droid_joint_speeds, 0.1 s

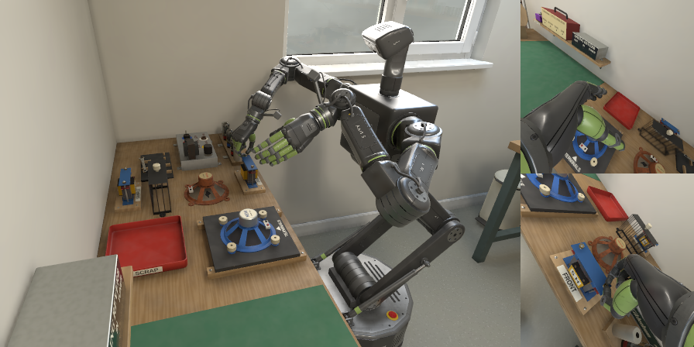R joints 116 62 -123 119 76 -43 34, 462 -214 92, 0 0 -100, 87 49 0, 0, tips 17 36 106, 19 56 108, 6 45 63, -10 42 56, -22 41 51. L joints 81 48 -50 131 42 -103 132, 499 172 322, 66 -51 -56, -61 -79 1, 96, tips 15 12 123, 21 -106 124, 4 -106 125, -13 -107 122, -28 -104 102. Torso joints 317. Base. Camera 751 971 698, -25 -84 -49, -96 28 2

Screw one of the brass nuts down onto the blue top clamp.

[-0.13, -0.24, 0.17, 0.32, -0.89, -0.97, 2.17, 1.00, 0.000, 0.000, 0.000, 0.000, 0.000, 0.000, 0.000, 0.000, 0.000, 0.000, 0.000, 0.000, 0.000, 0.000, 0.000, 0.00, 0.00, 0.00, 0.00, 0.00, 0.00, 0.00, 0.00, 0.000, 0.000, 0.000, 0.000, 0.000, 0.000, 0.000, 0.000, 0.000, 0.000, 0.000, 0.000, 0.000, 0.000, 0.000, 0.000, 0.000, 0.000, 0.00]
